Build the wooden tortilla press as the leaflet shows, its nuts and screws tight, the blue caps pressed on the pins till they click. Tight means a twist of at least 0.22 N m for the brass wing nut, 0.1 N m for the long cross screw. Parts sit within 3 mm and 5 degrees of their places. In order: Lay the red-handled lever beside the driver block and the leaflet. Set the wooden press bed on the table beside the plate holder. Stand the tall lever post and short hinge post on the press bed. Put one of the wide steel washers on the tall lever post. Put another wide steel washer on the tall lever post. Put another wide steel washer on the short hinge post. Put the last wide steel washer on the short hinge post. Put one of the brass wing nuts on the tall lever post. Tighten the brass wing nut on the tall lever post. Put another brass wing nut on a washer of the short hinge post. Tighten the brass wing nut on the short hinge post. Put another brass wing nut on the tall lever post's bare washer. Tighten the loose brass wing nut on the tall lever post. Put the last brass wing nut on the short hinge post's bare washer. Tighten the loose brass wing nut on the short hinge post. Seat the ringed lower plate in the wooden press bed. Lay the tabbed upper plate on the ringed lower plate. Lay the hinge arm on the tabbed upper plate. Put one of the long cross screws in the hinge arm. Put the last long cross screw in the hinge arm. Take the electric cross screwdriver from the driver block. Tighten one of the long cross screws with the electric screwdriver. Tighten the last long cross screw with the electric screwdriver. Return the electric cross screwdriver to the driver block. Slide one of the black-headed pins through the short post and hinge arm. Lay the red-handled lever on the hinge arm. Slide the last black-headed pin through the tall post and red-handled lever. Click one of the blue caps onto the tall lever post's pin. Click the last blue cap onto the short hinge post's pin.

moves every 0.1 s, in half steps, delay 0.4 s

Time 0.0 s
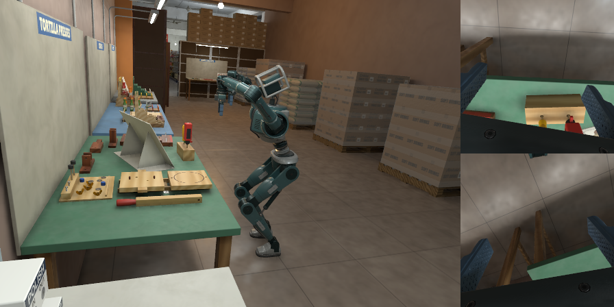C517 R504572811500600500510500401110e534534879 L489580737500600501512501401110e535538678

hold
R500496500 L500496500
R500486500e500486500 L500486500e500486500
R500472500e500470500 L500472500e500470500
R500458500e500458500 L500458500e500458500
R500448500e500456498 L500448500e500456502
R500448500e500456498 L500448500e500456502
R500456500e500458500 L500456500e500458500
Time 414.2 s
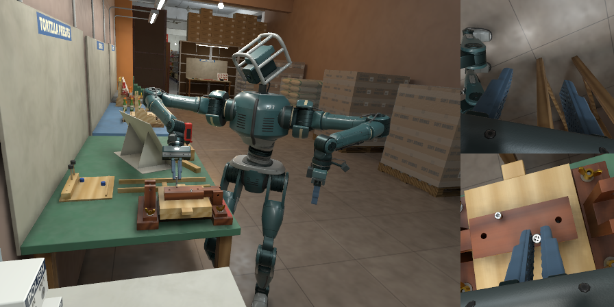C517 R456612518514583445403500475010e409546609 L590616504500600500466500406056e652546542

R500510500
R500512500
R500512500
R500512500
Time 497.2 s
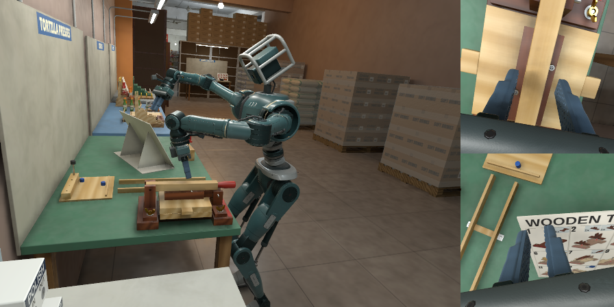C517 R404565633463582457425500566018e466529719 L468606516525597506525500403044e527553496

B502494547
B503493555
B503492562
B503492568
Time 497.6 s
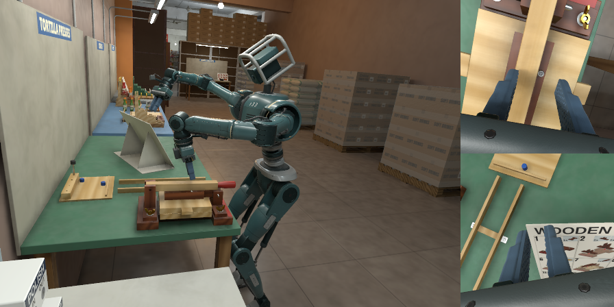C517 R403565626465582456422500562018e461529715 L473606513525597507530500405044e533553495

B503491573
B504490578
B504490579
B504490582
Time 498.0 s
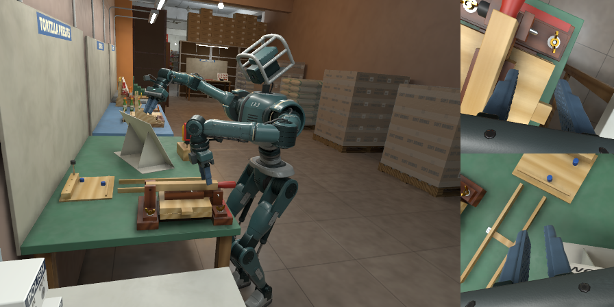C517 R403565605472583451413500549018e446529701 L490606504523597511544500410044e552553496

B504490583
B504490581
B504491579
B504491576
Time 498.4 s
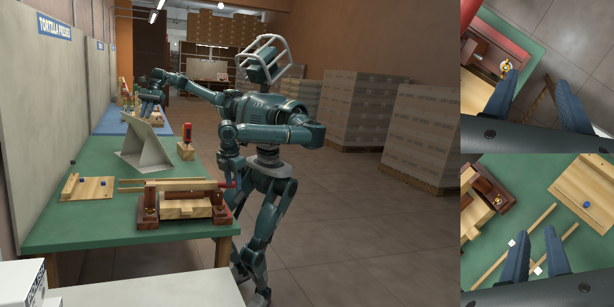C517 R408566574484583446404500528018e429529678 L516606496520597516563500423044e579553502

B503491570
B503491566
B503493559
B503494552
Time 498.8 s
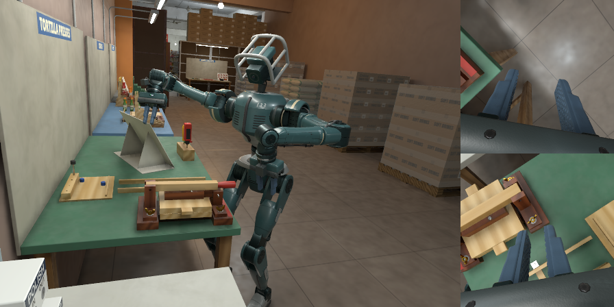C517 R422566544498583444400500504018e416529650 L545606493515597520580500441044e605553515

B502495544
B501496535
B501497526
B501498515
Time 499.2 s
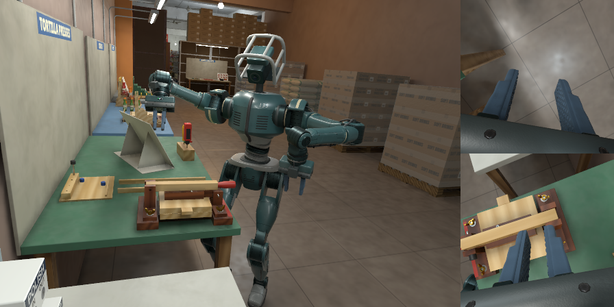C517 R438565522509583444401500484018e412529625 L569606497511597523591500458044e623553530

L500500500
hold
hold
hold
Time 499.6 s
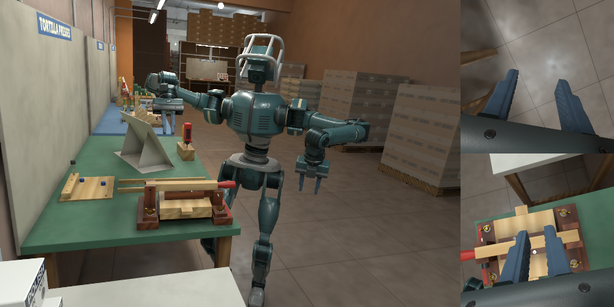C517 R449565511515583446404500473018e412529611 L582606501508597524595500468044e632553539

hold
E490500
E466500
E432500
